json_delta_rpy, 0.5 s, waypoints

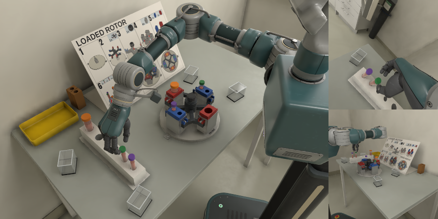R 517 93 924, -1 0 -100, 29 96 0, 33, tips 15 23 124, 24 72 125, 6 70 125, -10 40 66, -21 39 60. Base. Camera 263 551 1583, 17 -69 -71, -97 -23 -1

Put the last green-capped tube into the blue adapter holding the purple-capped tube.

{"arm": {"position": {"x": 0.5, "y": -0.3, "z": -22.4}, "grip": 0.18, "thumb": {"thumb_x": 0.1, "thumb_y": 6.8, "thumb_z": -0.2}, "index": {"index_x": 0.0, "index_y": -7.8, "index_z": 0.0}, "middle": {"middle_x": 0.0, "middle_y": -8.9, "middle_z": -0.4}, "ring": {"ring_x": -0.1, "ring_y": 0.0, "ring_z": -0.2}, "little": {"little_x": 0.6, "little_y": 0.1, "little_z": -0.6}}, "base": {"forward": 0.0, "left": -0.1, "turn_left": 0.0}}
